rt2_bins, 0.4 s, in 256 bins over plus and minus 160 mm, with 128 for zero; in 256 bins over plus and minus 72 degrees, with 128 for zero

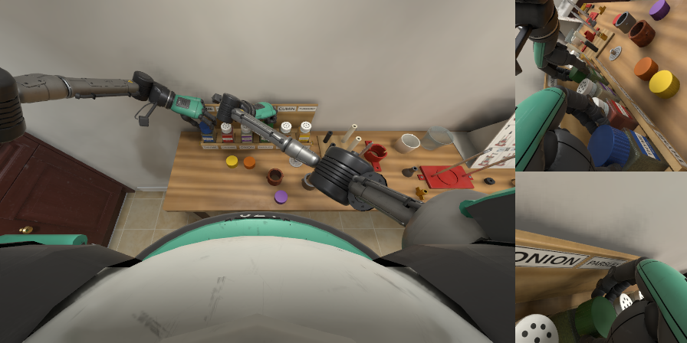R 521 -33 918, 2 -27 -96, 71 -68 21, 40, tips 16 18 124, 25 72 125, 7 75 125, -10 42 56, -22 42 51. L 518 201 919, 17 -23 -96, 19 96 -20, 41, tips 16 -18 124, 24 -73 125, 6 -75 125, -10 -43 56, -22 -42 51. Base. Head 0 63. Camera 68 1 1433, 44 0 -90, 0 -100 0

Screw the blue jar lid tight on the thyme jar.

0 128 128 128 128 128 128 143 126 104 135 129 140 130 128 141 132 128 127 128 128 128 128 128 128 128 128 128 128 142 127 152 134 129 117 130 128 116 132 128 128 128 128 128 128 128 128 128 128 128
